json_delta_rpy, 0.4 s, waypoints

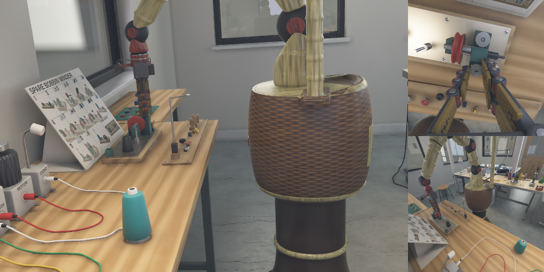R 578 -3 110, 0 -1 -100, 38 -92 1, 22. Base. Camera -76 1525 471, 27 -92 -28, -96 -26 -7

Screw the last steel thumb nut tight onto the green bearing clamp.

{"arm": {"position": {"x": -1.4, "y": -0.7, "z": -0.3}, "rotation": {"roll": -0.2, "pitch": 0.3, "yaw": 5.4}, "grip": 0.28}, "base": {"forward": 0.3, "left": -0.5, "turn_left": 0.0}}
